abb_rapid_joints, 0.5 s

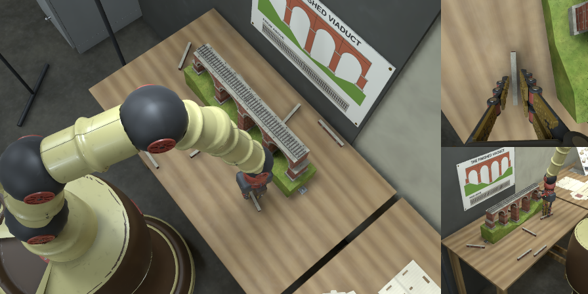R joints 22 22 43 92 1 23 82, 502 -184 31, 0 1 -100, 97 -24 0, 21. Torso joints 258. Base. Camera 223 -429 1298, 22 31 -93, 78 -63 -3
MoveAbsJ [21.6,21.9,42.7,92.3,0.7,23.0,81.9], vmax, fine, tool0;
g_MoveTo 21.4;
Set_torso [258.3];
Set_base [0.0,0.0,0.0];

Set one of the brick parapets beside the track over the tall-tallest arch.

g_MoveTo 0.5;
Set_base [0.1,0.2,0.0];
